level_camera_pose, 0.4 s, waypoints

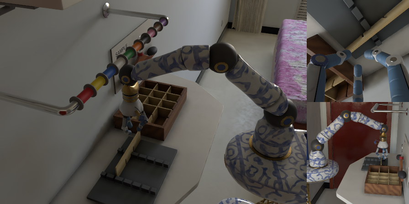R -93 756 869, 0 100 0, -100 0 3, 30, tips 0 -23 146, 20 12 146, -20 12 147. Base. Camera 873, -1 58 81, 100 1 0
R477689467500600500400500503030t500500500i500500500m500500500 B500500500

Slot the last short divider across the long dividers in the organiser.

R473691454500600500404500530030t500499500i499500500
